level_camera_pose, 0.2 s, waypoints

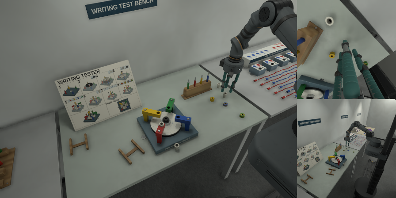R 437 715 869, 0 100 0, 96 0 29, 39. Base. Camera 786, -4 66 75, 100 7 0
R609679467500600500596500529039 B500500500

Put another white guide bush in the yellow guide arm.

R609683467
